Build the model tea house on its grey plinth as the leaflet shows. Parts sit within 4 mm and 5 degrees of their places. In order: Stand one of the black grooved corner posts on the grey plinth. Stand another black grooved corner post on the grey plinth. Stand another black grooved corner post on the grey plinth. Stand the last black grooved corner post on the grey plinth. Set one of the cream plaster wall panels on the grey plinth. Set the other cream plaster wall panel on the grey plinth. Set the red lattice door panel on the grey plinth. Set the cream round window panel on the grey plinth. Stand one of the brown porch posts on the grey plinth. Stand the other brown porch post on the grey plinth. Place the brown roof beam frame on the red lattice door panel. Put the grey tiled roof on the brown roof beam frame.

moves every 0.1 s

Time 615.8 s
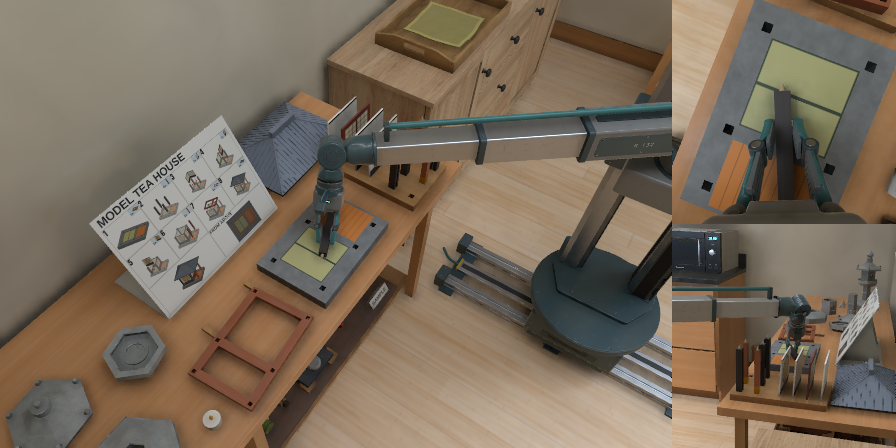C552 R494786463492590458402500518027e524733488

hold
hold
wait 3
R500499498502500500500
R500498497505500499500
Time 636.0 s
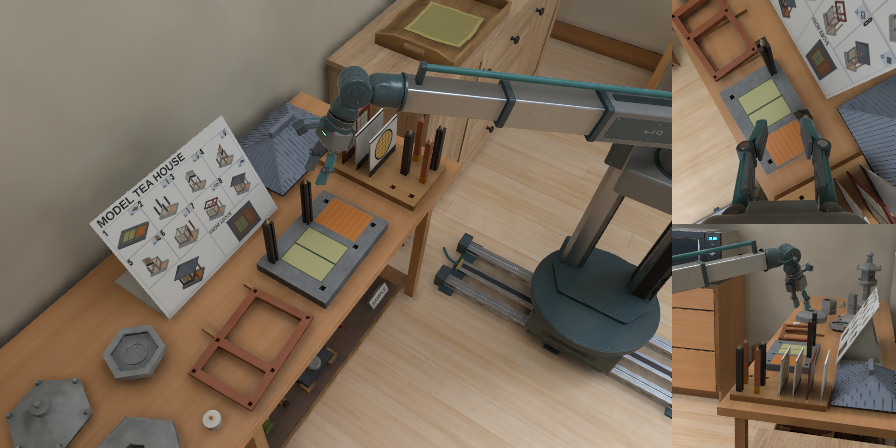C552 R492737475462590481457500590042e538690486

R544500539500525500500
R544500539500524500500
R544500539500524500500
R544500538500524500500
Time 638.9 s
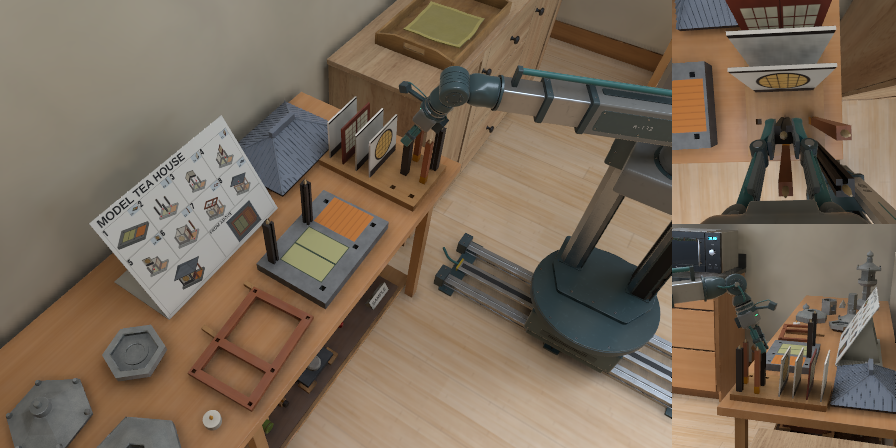C552 R551757525465591524558500581020e595708508

R500499500
R500494500
R500487500
R500476500
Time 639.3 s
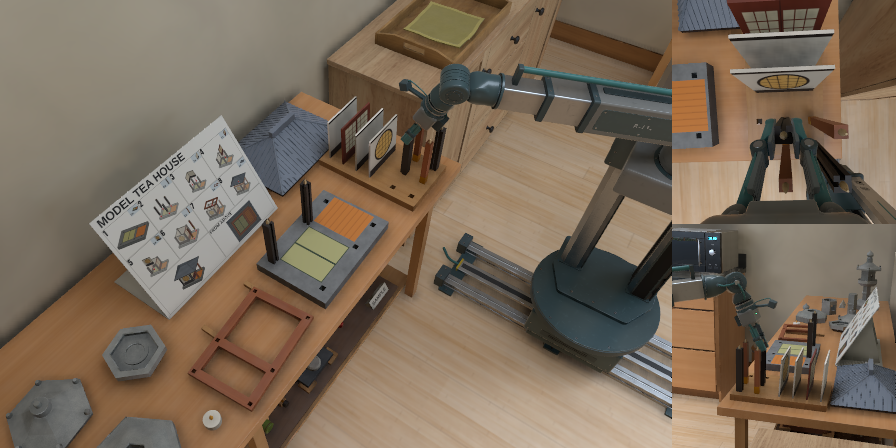C552 R551755525465591524558500581019e595707508

R499469499
R496467493
R491469485
R482478470
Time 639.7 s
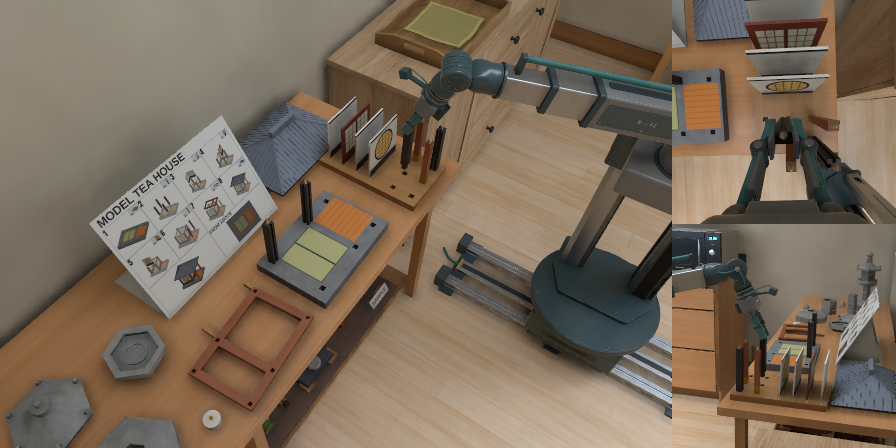C552 R549745522465591524558500581019e594699507

R474486456
R467495444
R464499438
R463501436500499500500
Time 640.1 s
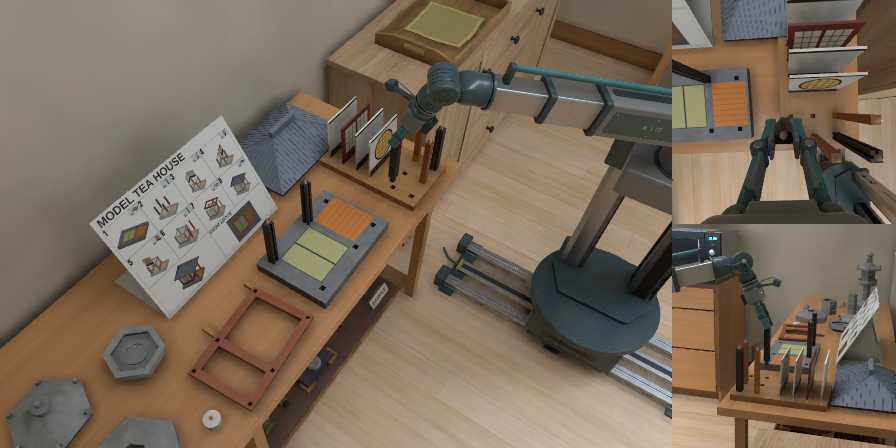C552 R538742505465591525558500581019e584695493

R463501436
R463501436
R463501436500499500500
R463501435
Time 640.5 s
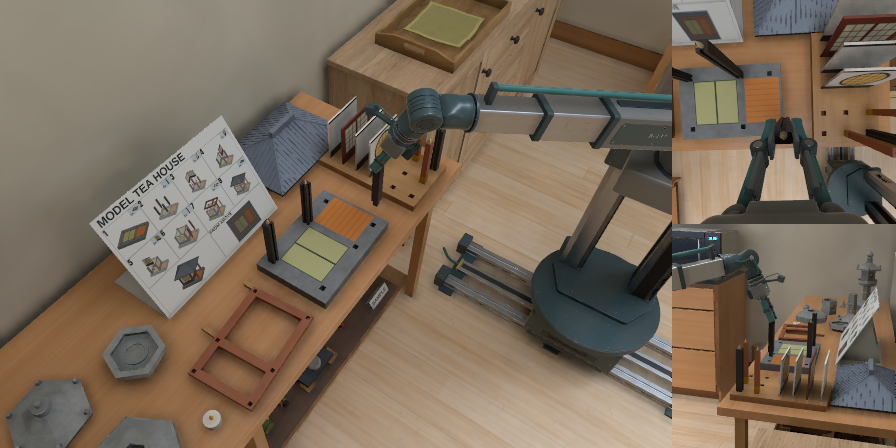C552 R526743484465591524557500582019e572695475

R463501435
R463501436
R464502436
R464502436499499500500
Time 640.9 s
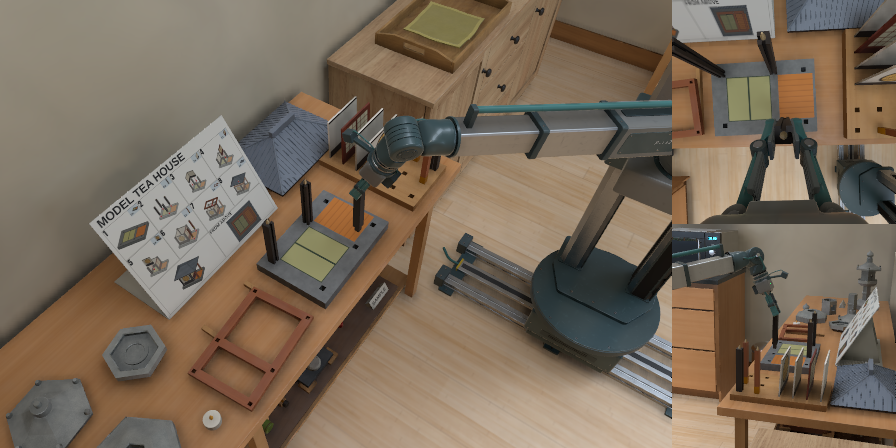C552 R513743462465591524557500582019e559695457

R464502436
R463501436
R463501437500499500500
R465501440
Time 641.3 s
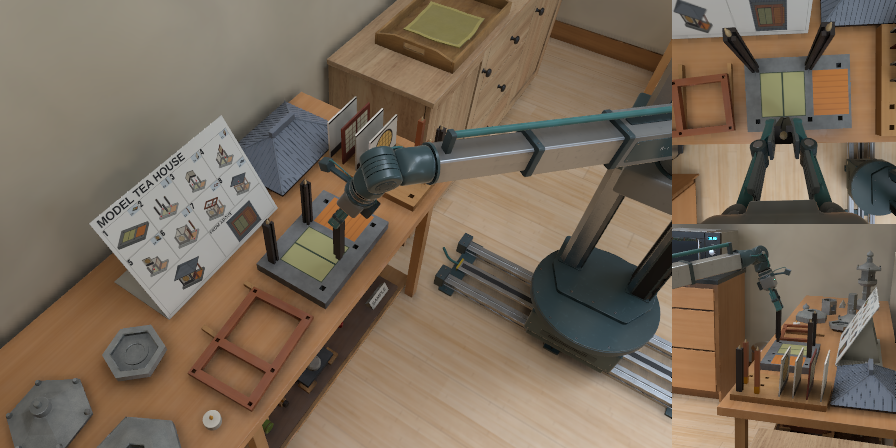C552 R501744442465591524556500583019e546696438

R469501446
R476501459
R484500472
R491500485
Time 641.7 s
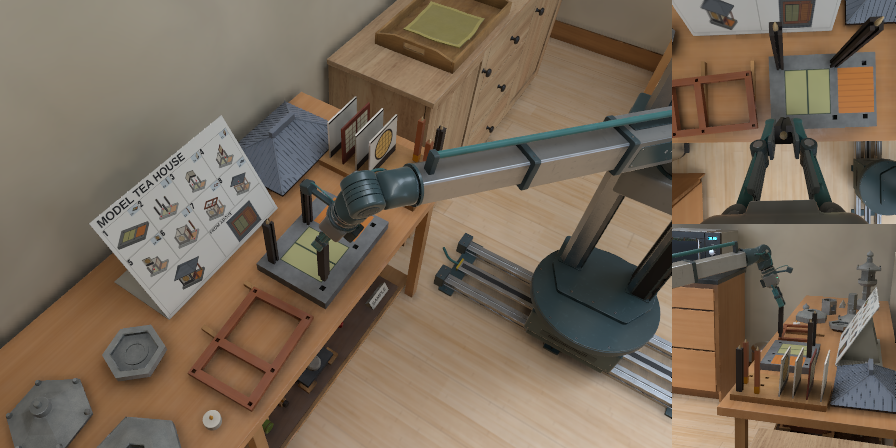C552 R493744428465591524556500583019e536696424

hold
hold
hold
hold
R500506500
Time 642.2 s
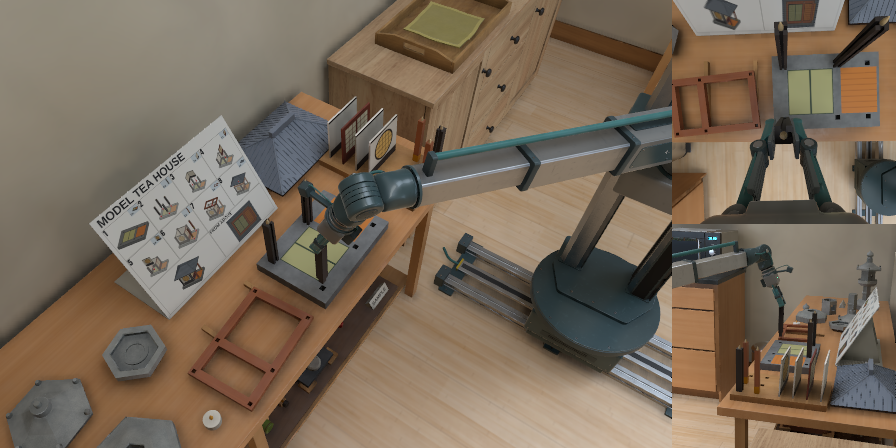C552 R492744427465591524556500583019e535696423

R500513499
R500518499
R500519499
R500516500
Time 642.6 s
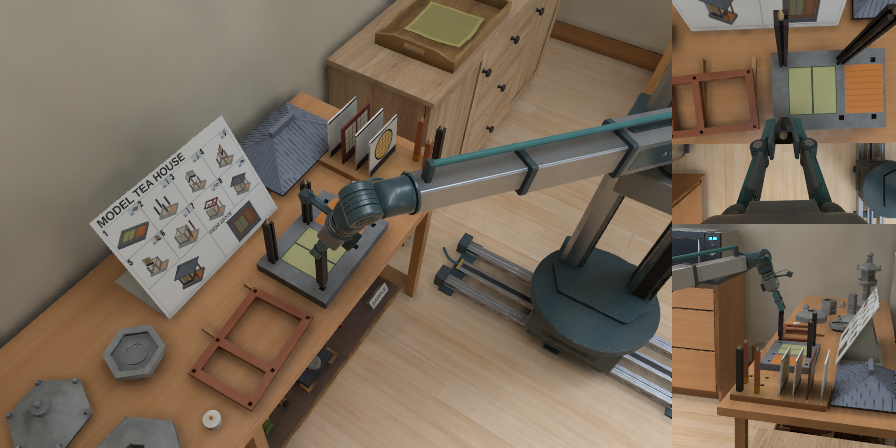C552 R492750427465591524556500583019e535700423

R500514500
R500513500
R500514500
R500514500
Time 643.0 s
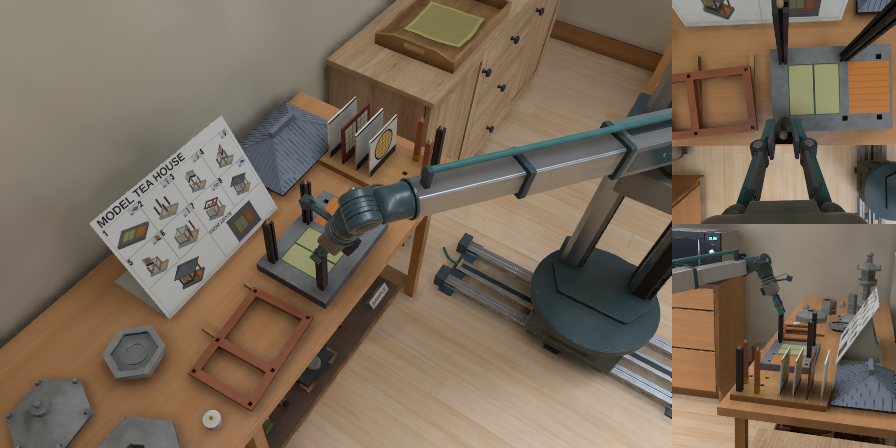C552 R492754427465591524556500583019e536704423

R500513500
R500508500
R500504500
R500502500
hold
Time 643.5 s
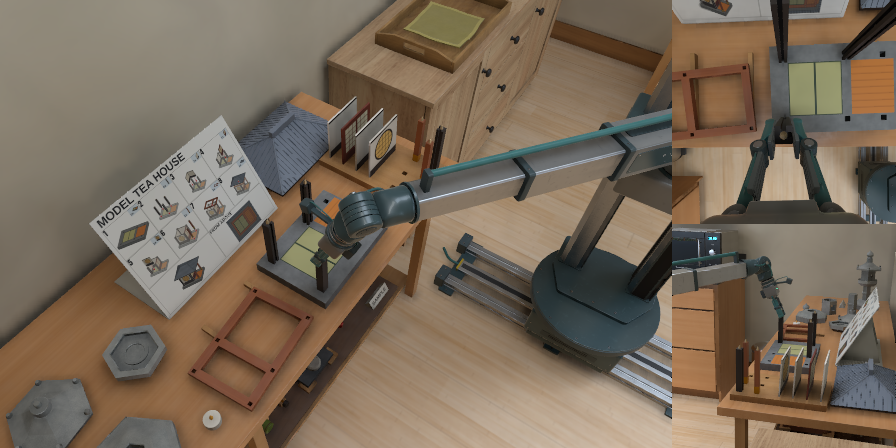C552 R492756427465591524556500583019e536707423

hold
R500502500500500500523
hold
hold
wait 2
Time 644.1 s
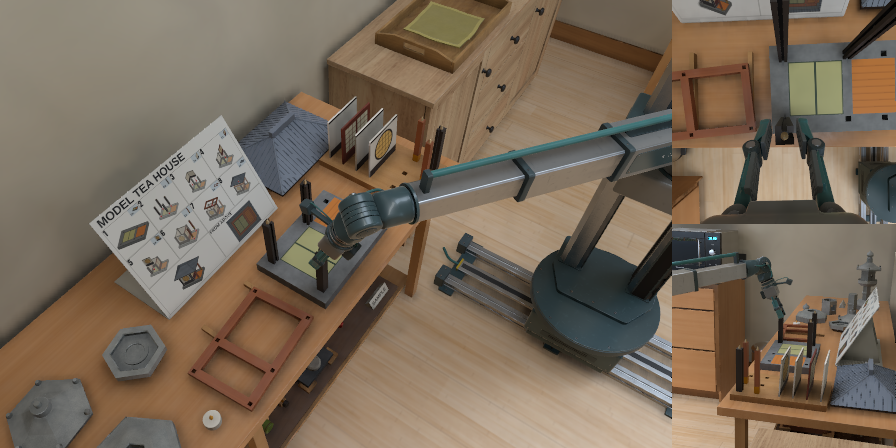C552 R492757427465591524556500583039e536707423

hold
hold
hold
hold
R500494500
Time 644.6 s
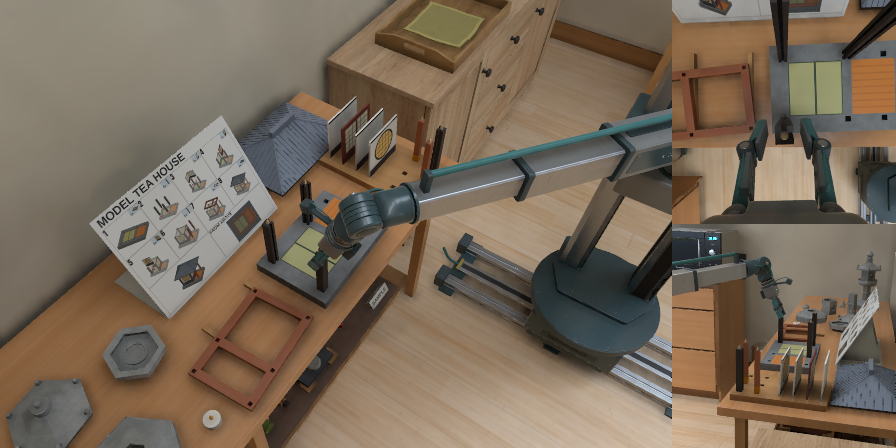C552 R492757427465591524556500583042e536707423

R500486500
R500473501
R502462503
R509458512
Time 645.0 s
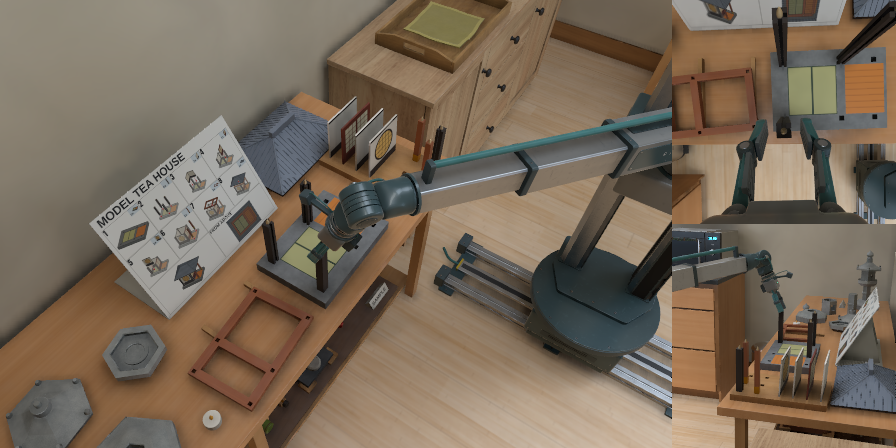C552 R493748428465591524556500583042e536701423

R517460523
R528469537
R536478547
R541488554
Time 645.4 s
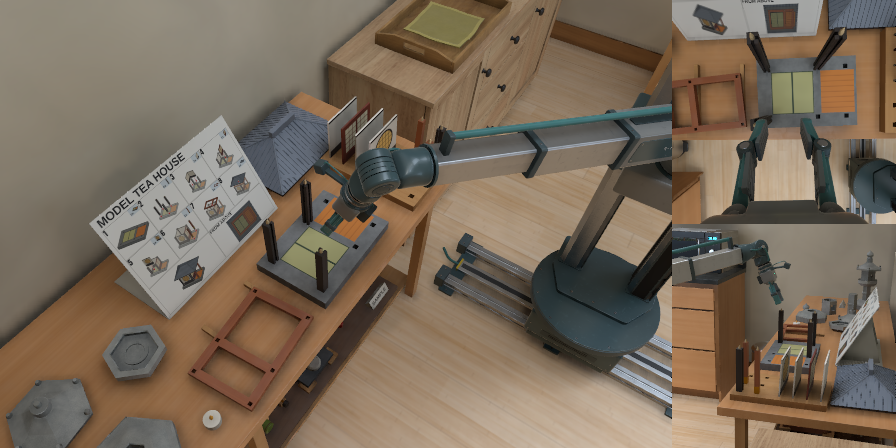C552 R502738439465591524556500583042e543691432

R544494556500500499500
R544498557
R544499557499501499500
R543500557
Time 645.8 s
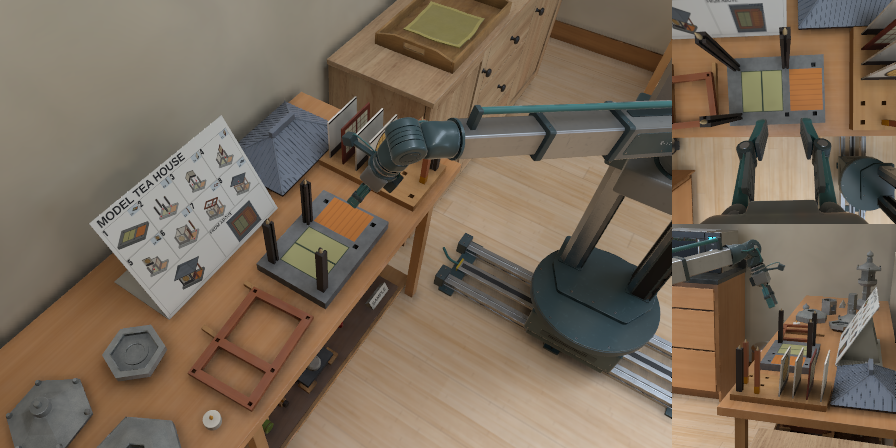C552 R517737458466591523556500583042e558690449

R543500557
R543501557
R544501557
R544500557500501499500
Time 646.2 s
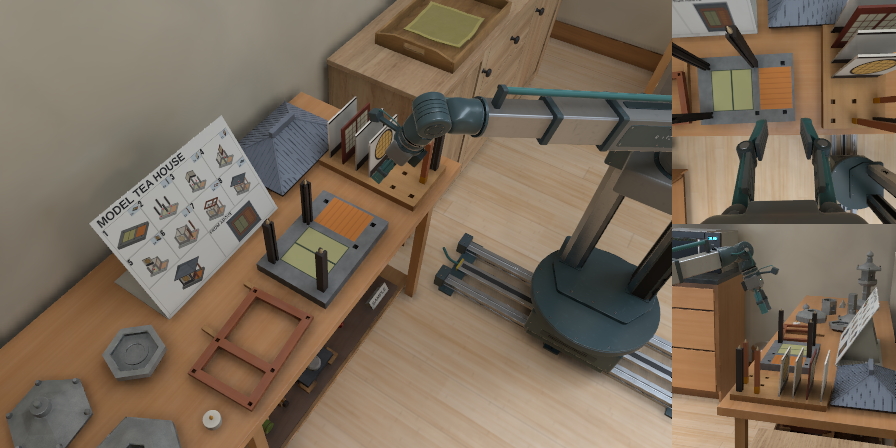C552 R531737477466591523557501582042e573690466

R544500557
R543500557
R543501557
R543501557
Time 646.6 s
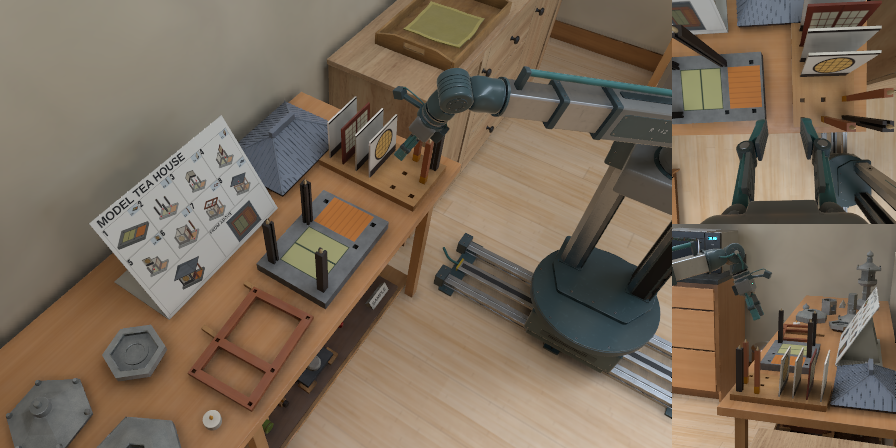C552 R546737495466591523557501582042e587691482

R544501557500500499500
R544502557
R544504557500501499500
R543509556
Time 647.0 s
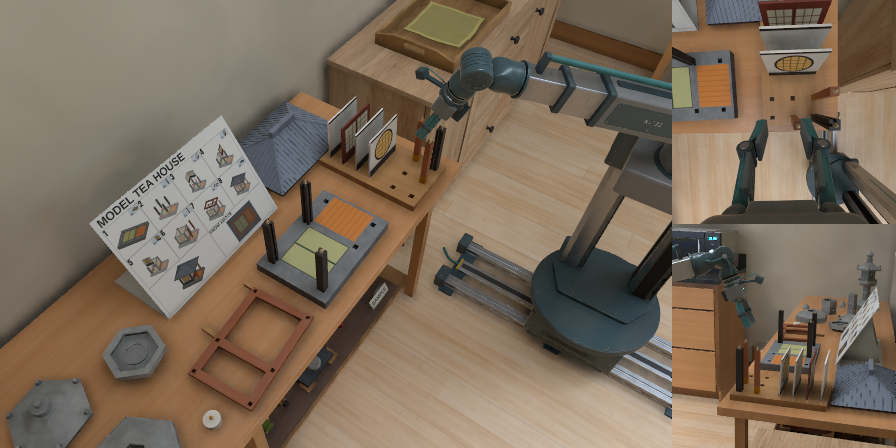C552 R561738514467592522557501582042e602692498

R541515553
R534525544
R525534533
R514538519
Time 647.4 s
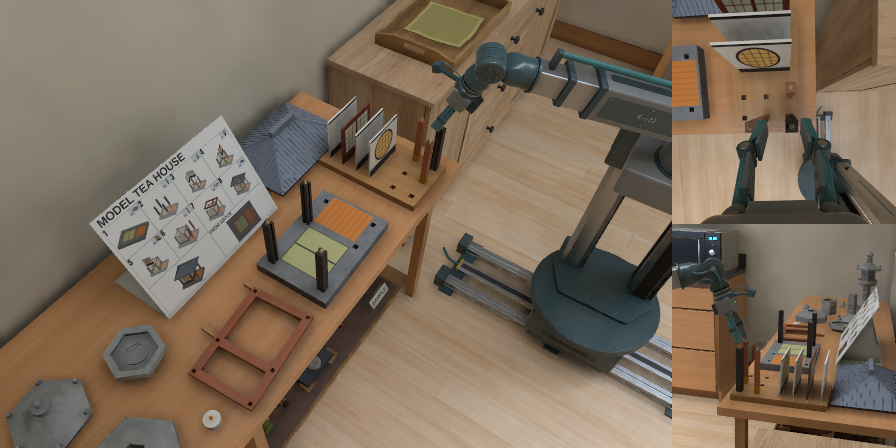C552 R572746528467592522558501582042e614698511

R506538509
R502531503
R500524500
R500515500
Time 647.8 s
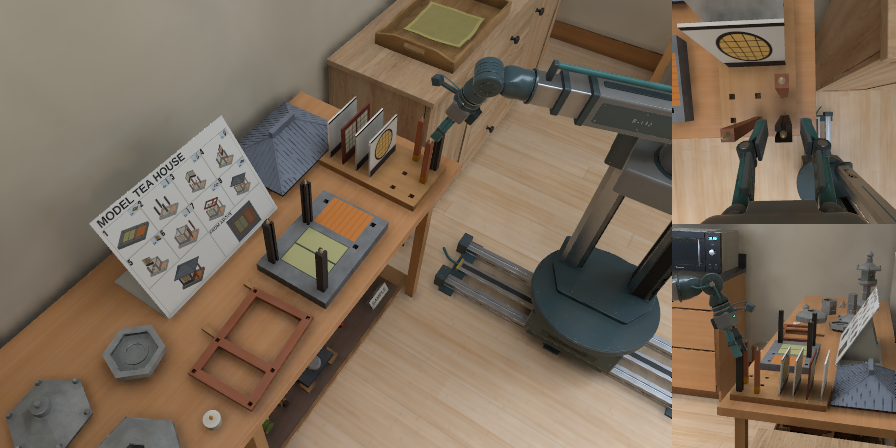C552 R572756529468592523558500582042e615707512

hold
hold
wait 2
R500500500500500499460
R500500500500500499460
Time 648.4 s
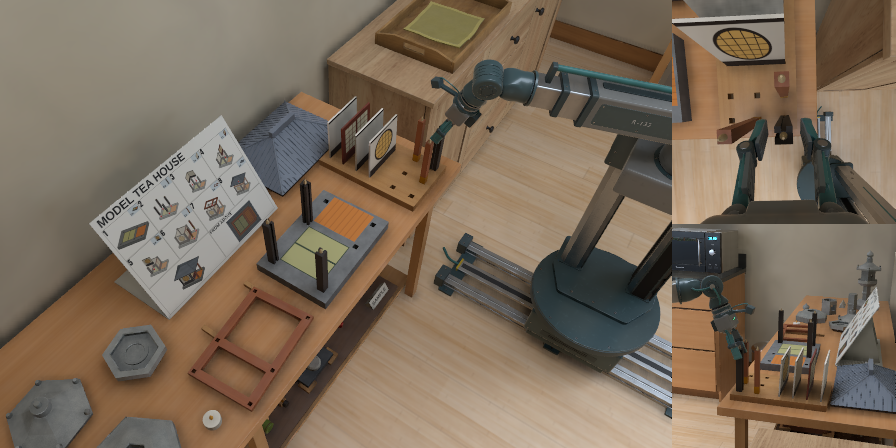C552 R572758529468592523558500582042e615708512

R500500500500500500460
hold
R500500500500500500466
hold
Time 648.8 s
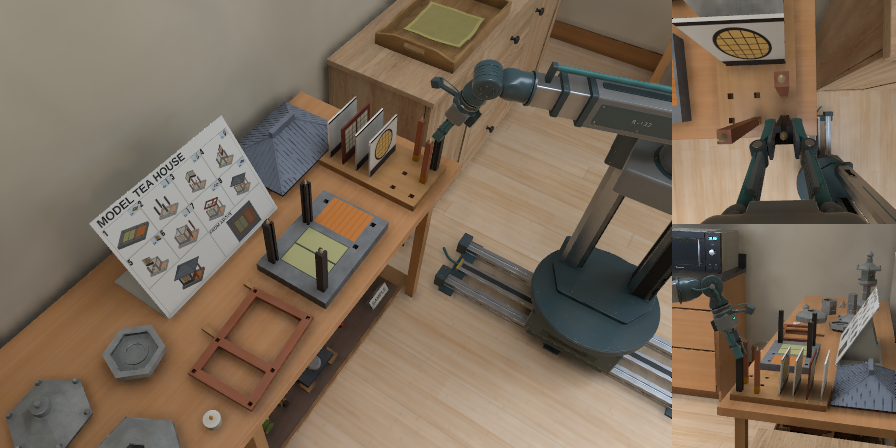C552 R572758529468592523558500582020e615708512

hold
hold
R500497500
R500491500
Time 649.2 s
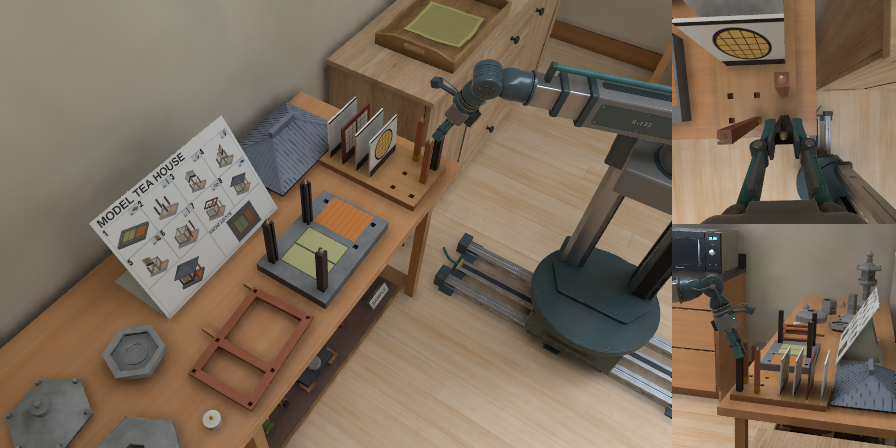C552 R572757529468592523558500582020e615708512

R500482500
R500473500
R501468497
R503467491
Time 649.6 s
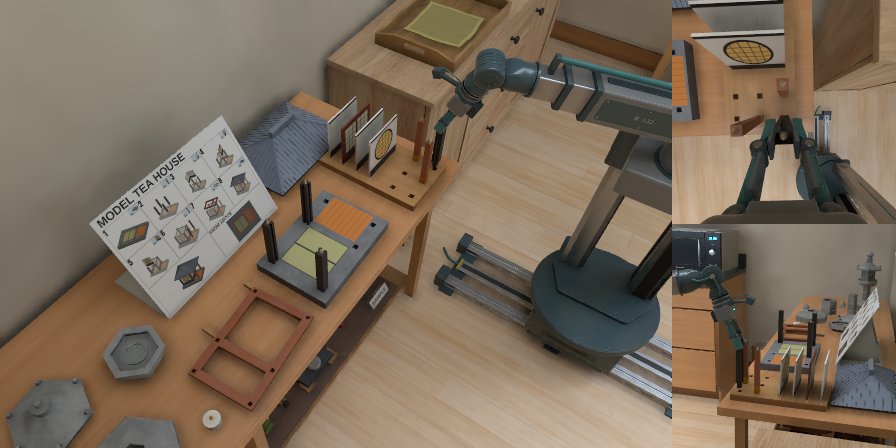C552 R573749529468592523558500582020e615702512

R506472478
R511481462
R514490447
R516496437
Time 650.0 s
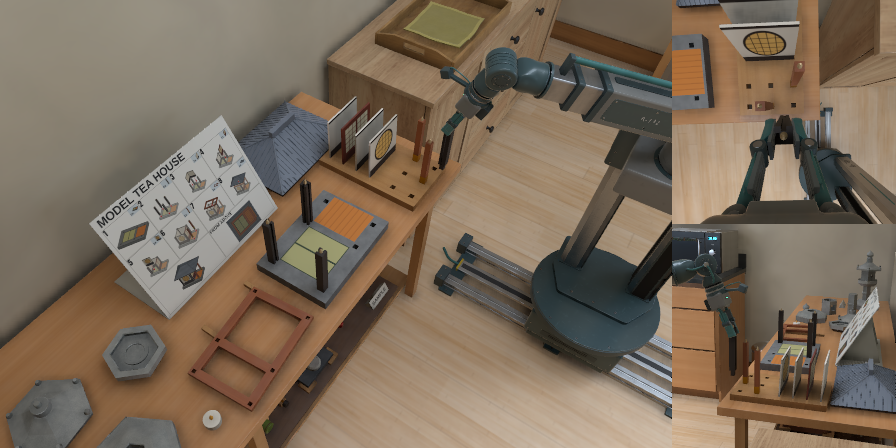C552 R576742516468592523558500582020e617696504

R510499433
R499501432499499500500
R483502435
R467502439
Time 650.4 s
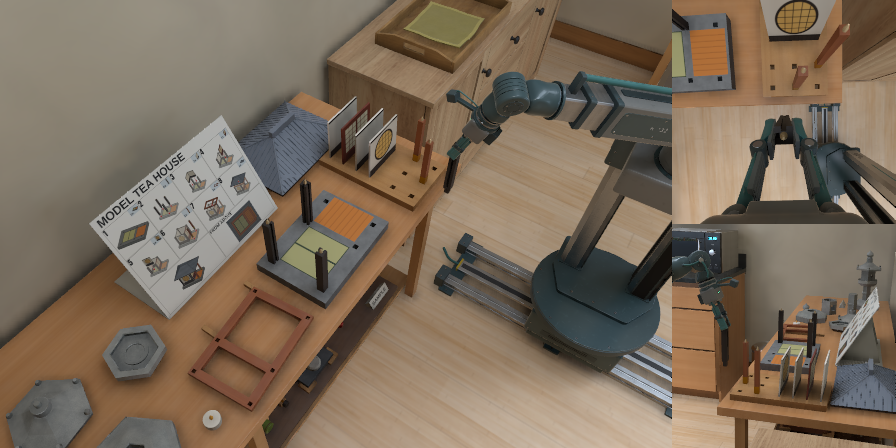C552 R575743494468592523557500582020e618696486

R455502446500499500500
R446502453
R441502460
R438502464
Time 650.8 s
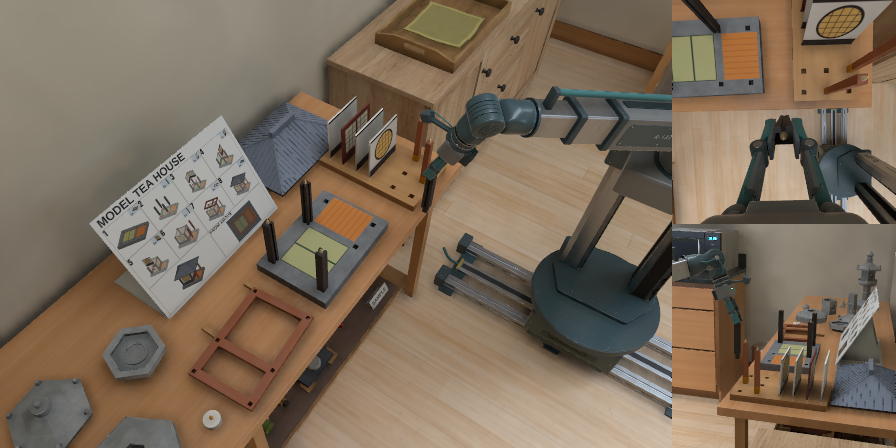C552 R557743479468592523557499582020e602696472

R437501467
R436501468499499501500
R436501469
R435501469
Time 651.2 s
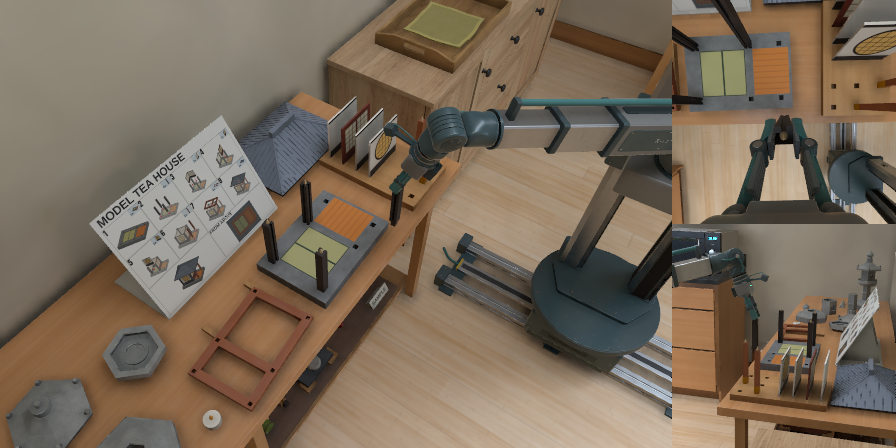C552 R536744469467592522556500583020e581696463

R438501470
R443501472
R453501477
R466501483
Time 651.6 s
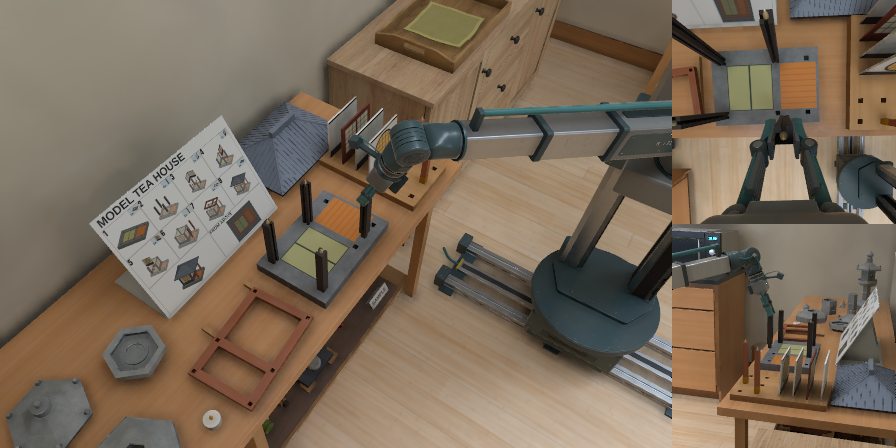C552 R517744460467592522556500583020e561696454

R479501490
R490500495
hold
hold
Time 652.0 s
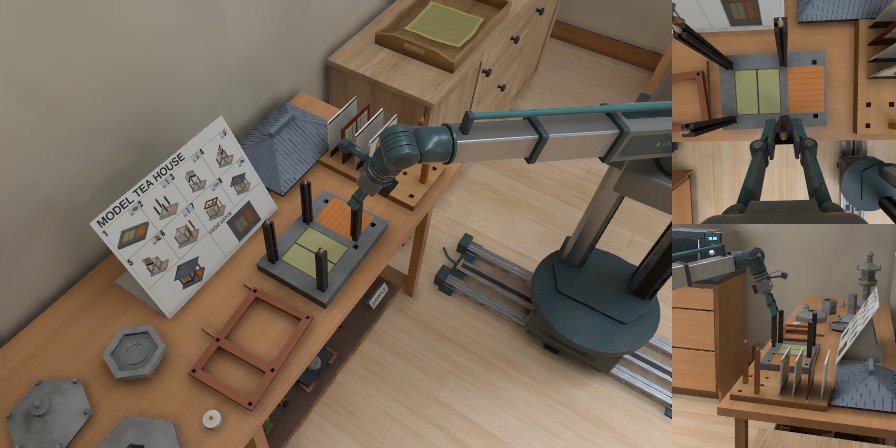C552 R513744458467592522556500583020e556696452

hold
R500506501
R500512502
R500517502
R500518501
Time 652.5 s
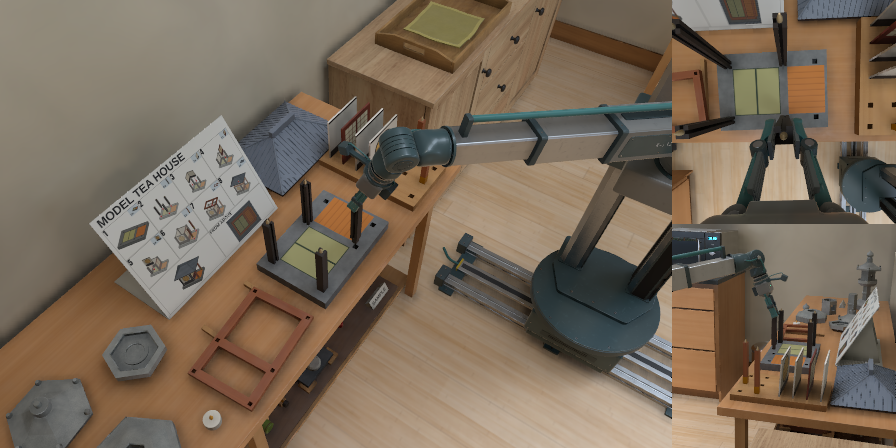C552 R513747459467592522556500583020e556698452

R500516500
R500514500
R500513500
R500513500
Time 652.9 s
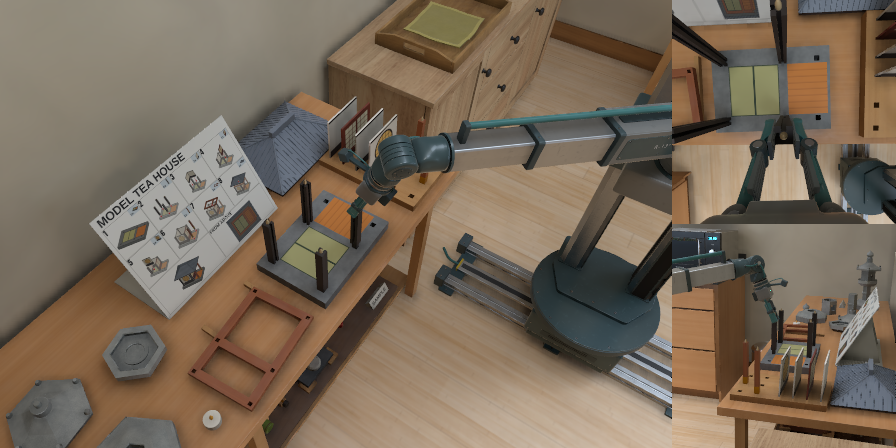C552 R513752459467592522556500583020e556703452

R500514500
R500513500
R500509500
hold
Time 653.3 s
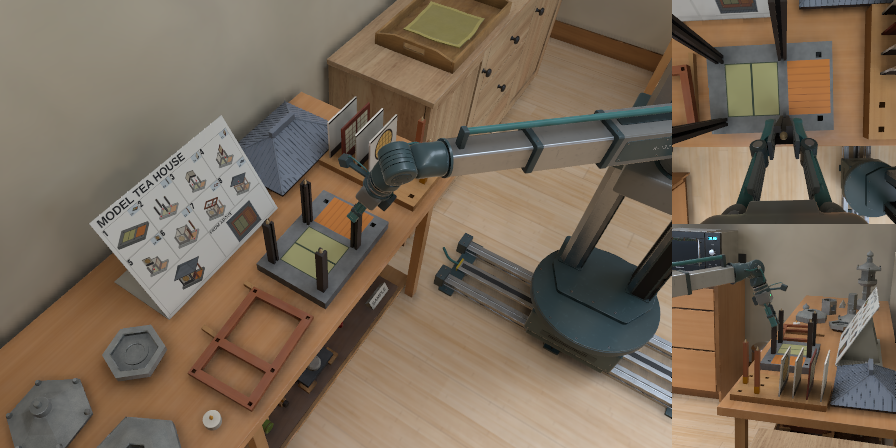C552 R513756459467592522556500583020e556707452

hold
R500501500500499500523
hold
hold
hold
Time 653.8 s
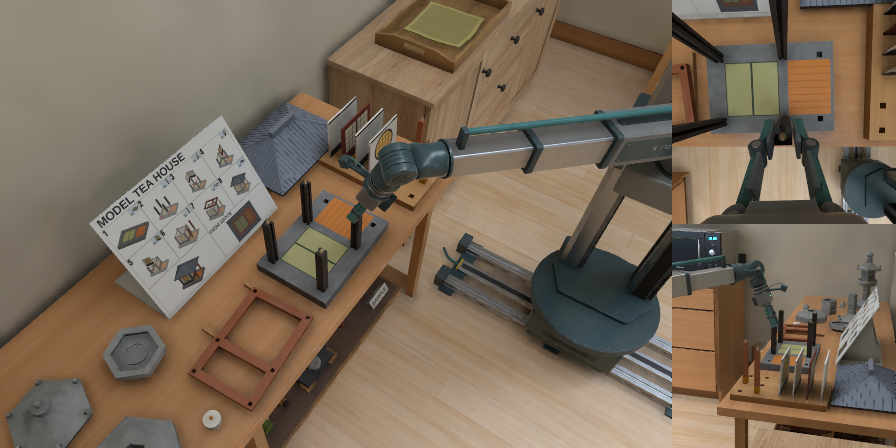C552 R513757459467592522555500583027e557707453

hold
hold
hold
hold
